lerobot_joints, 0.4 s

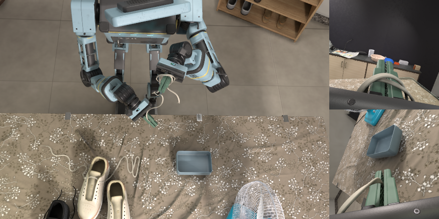R joints 54 1 -36 110 -155 64 34, 541 84 136, 57 71 -42, 43 -69 -58, 3. L joints 103 23 -34 120 -158 73 40, 577 92 550, 91 -39 14, -39 -92 -1, 2. Torso joints 374. Camera 1219 -3 1694, -44 8 -90, 2 100 8
{"right_j1.pos": 54.5, "right_j2.pos": 0.5, "right_j3.pos": -35.6, "right_j4.pos": 109.7, "right_j5.pos": -154.7, "right_j6.pos": 63.6, "right_j7.pos": 34.2, "right_grip.pos": 2, "left_j1.pos": 103.5, "left_j2.pos": 23.3, "left_j3.pos": -34.1, "left_j4.pos": 120.2, "left_j5.pos": -158.4, "left_j6.pos": 72.5, "left_j7.pos": 39.9, "left_grip.pos": 2, "t1.pos": 373.6}

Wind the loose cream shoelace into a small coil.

{"right_j1.pos": 54.5, "right_j2.pos": 0.6, "right_j3.pos": -35.6, "right_j4.pos": 109.7, "right_j5.pos": -154.7, "right_j6.pos": 63.6, "right_j7.pos": 34.2, "right_grip.pos": 0, "left_j1.pos": 103.5, "left_j2.pos": 23.3, "left_j3.pos": -34.1, "left_j4.pos": 120.2, "left_j5.pos": -158.4, "left_j6.pos": 72.5, "left_j7.pos": 39.9, "left_grip.pos": 5, "t1.pos": 373.6}
